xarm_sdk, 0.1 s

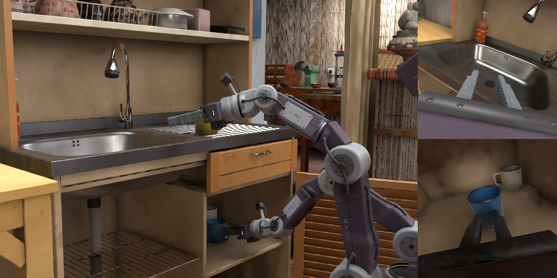R 710 -99 57, 95 -7 -31, -7 -100 0, 24. L 530 339 525, 88 41 -24, 42 -91 0, 38. Camera -413 1211 651, 68 -72 -14, -73 -68 1
right.set_servo_cartesian([709.9, -99.1, 57.4, 179.9, -72.1, -4.0])
right.set_gripper_position(186)
left.set_servo_cartesian([529.8, 338.7, 524.5, 179.9, -76.1, 25.1])
left.set_gripper_position(290)

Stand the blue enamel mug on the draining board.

right.set_servo_cartesian([709.6, -99.6, 56.4, 179.8, -72.0, -3.9])
right.set_gripper_position(1)
